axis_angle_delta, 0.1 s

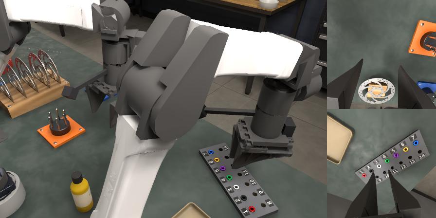R 385 -346 94, -1 2 -100, 76 66 0, 28. L 270 -32 107, -6 5 -100, 2 100 5, 75. Camera -11 -509 525, 58 55 -60, 69 -73 0

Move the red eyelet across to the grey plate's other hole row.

right position: -0.3 -1.5 -1.0; rotation: -0.01 0.00 -1.00 14.9
